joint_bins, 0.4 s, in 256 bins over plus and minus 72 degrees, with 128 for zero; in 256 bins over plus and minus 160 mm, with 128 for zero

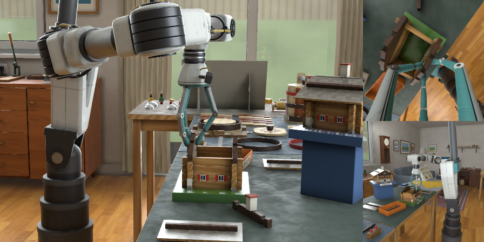R joints 111 51 -95 126 -80 90 76, 384 -135 131, 1 -2 -100, -100 2 -1, 27, tips 0 -7 199, 22 14 199, -22 14 199. Torso joints 252. Base. Camera 432 -1606 425, -5 99 -16, 100 6 1

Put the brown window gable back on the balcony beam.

127 128 128 128 127 128 128 17 128 128 128 128 128 128 128 128 128 128 128 128 128
